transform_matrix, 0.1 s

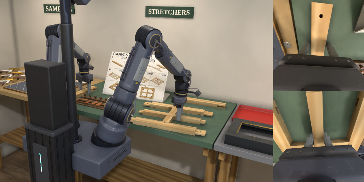R 368 -381 16, -1 0 -100, -99 -13 1, 33. L 458 325 15, 0 0 -100, 0 -100 0, 59. Base. Camera -885 -812 560, 84 46 -30, 49 -87 2
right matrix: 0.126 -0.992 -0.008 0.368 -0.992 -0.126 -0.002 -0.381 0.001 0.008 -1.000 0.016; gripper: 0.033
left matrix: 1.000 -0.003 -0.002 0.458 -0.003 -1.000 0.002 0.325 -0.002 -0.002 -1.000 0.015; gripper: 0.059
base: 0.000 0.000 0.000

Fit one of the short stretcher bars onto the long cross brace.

right matrix: 0.126 -0.992 -0.009 0.368 -0.992 -0.126 -0.001 -0.381 0.000 0.009 -1.000 0.017; gripper: 0.024
left matrix: 1.000 -0.003 0.000 0.458 -0.003 -1.000 0.002 0.325 0.000 -0.002 -1.000 0.015; gripper: 0.022
